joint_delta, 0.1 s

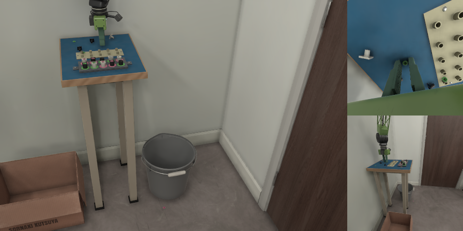R joints -3 69 77 0 34 56, 1016 56 801, 0 0 -100, -80 -61 0, 19. Torso joints 816. Camera -46 -848 1401, 73 37 -58, 47 -88 4

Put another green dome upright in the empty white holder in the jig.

R500501500500500500491
